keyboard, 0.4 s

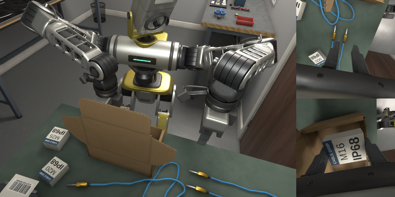R -107 514 454, 0 100 0, 30 0 95, 71. L 161 420 320, -5 100 2, 31 0 95, 26. Base. Camera 1495, 3 68 74, 100 -4 0

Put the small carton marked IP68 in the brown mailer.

R> d16 f4 s23 x2
